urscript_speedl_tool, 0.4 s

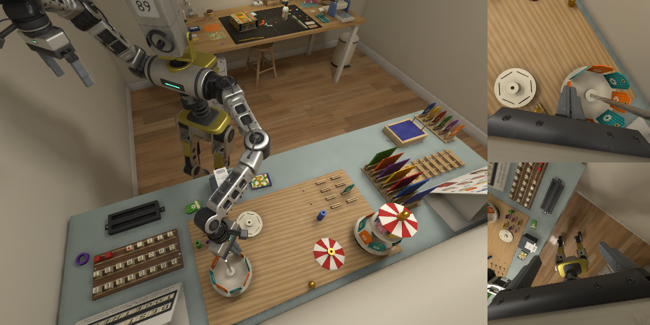R -493 356 556, 0 100 0, -90 0 44, 110. L -38 797 185, 38 90 -19, -45 0 -89, 1. Base. Camera 921, -2 82 58, 100 2 0

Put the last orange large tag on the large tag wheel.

speedl(in_tool([0.000, 0.000, 0.000, 0.00, 0.00, 0.00]), a=5) # right
rq_move(0) # right
speedl(in_tool([0.051, 0.012, 0.027, -0.41, 0.00, 0.88]), a=5) # left
rq_move(254) # left
set_base([0.000, 0.000, 0.000])
